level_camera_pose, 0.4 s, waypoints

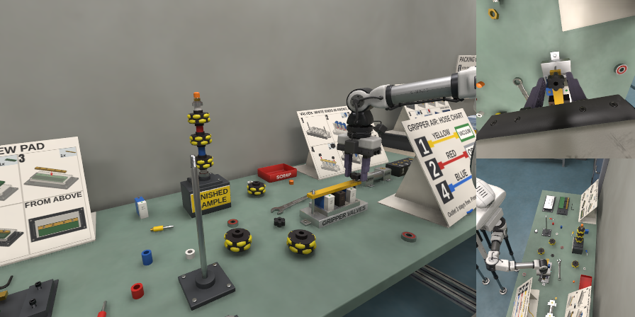R 345 283 742, 1 100 1, 57 0 -82, 41. Base. Camera 1238, -1 28 96, 100 5 0
R586571436501600501557500418041 B500500500

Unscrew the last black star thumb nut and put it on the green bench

R586571435500600501539501408001
